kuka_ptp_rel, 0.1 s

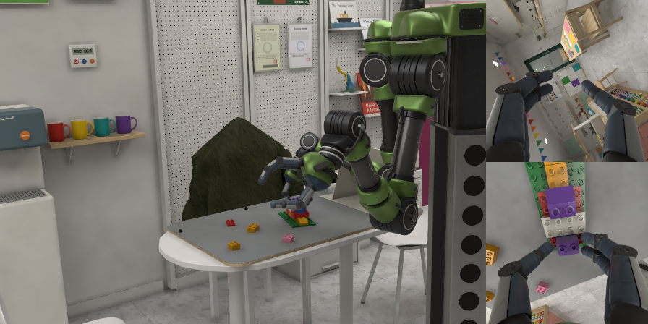R joints 32 -14 127 25 -86 141, 367 -351 826, -7 0 -100, -98 -20 7, 42, tips 0 -30 145, 12 29 147, -12 29 147. L joints 46 12 135 0 -107 -45, 491 550 1113, 91 28 -29, -39 38 -84, 43, tips 0 30 145, 12 -29 146, -12 -29 146. Torso joints 589. Base. Camera 512 1730 1422, 3 -98 -20, -100 -2 -4

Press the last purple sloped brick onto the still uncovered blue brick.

R: PTP_REL {A1 0.01, A2 0.05, A3 0.16, A4 0.00, A5 -0.19, A6 0.08}
R: GRIP(42.3)
L: GRIP(43.1)
